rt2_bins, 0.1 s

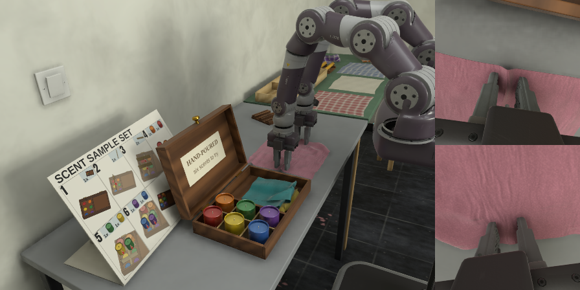R 426 -122 13, 0 1 -100, 100 0 0, 27. L 423 89 13, 0 1 -100, 100 0 0, 26. Base. Camera 21 1119 650, 49 -75 -45, -85 -52 -6

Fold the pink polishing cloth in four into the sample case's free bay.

0 128 128 128 128 128 128 178 128 128 128 128 128 128 175 128 128 128
